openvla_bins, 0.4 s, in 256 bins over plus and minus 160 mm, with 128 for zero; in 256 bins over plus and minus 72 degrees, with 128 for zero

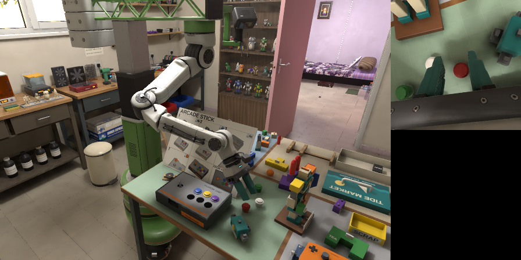R 199 237 894, 45 89 -7, -71 31 -63, 39. Base. Camera 686, -1 -90 -43

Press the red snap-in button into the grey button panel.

126 152 138 128 128 128 106 128 128 128
